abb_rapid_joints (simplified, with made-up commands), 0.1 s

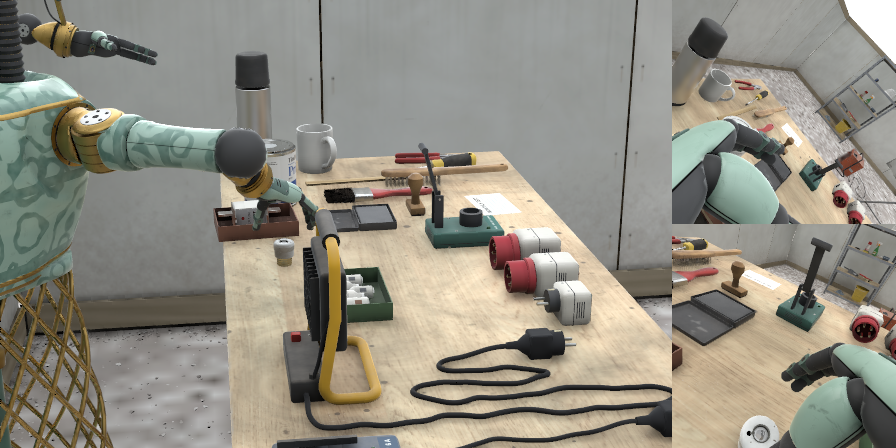R joints 107 80 55 136 33 64 -58, 394 -250 78, 28 32 -91, 76 -65 0, 79, tips 12 -6 104, 18 85 105, 3 85 105. L joints 144 75 59 129 117 25 -83, 369 78 342, -1 -99 -11, -95 -3 32, 81, tips 13 10 103, 18 -89 104, 3 -89 105. Torso joints 748. Camera -959 -1463 718, 73 59 -33, 63 -78 -2
T_ROB_R: MoveAbsJ [107.0,80.3,55.1,136.0,33.1,64.0,-58.0], v10, fine, tool0;
T_ROB_R: g_MoveTo 78.6;
T_ROB_R: Set_thumb [12.4,-6.4,104.2];
T_ROB_R: Set_index [17.9,84.8,105.3];
T_ROB_R: Set_middle [3.0,84.8,105.3];
T_ROB_L: MoveAbsJ [143.9,75.0,58.6,129.0,117.4,24.8,-83.2], v10, fine, tool0;
T_ROB_L: g_MoveTo 80.6;
T_ROB_L: Set_thumb [12.7,10.3,103.3];
T_ROB_L: Set_index [17.8,-89.0,104.3];
T_ROB_L: Set_middle [3.4,-89.5,105.3];
Set_torso [748.2];

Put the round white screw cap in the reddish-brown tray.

T_ROB_R: MoveAbsJ [105.2,79.1,54.1,134.9,30.5,62.9,-55.8], v80, fine, tool0;
T_ROB_R: g_MoveTo 59.6;
T_ROB_R: Set_thumb [12.4,5.1,104.2];
T_ROB_R: Set_index [17.9,74.3,105.3];
T_ROB_R: Set_middle [3.0,74.8,105.3];
T_ROB_L: MoveAbsJ [143.8,74.9,58.6,128.9,117.5,24.7,-83.3], v10, fine, tool0;
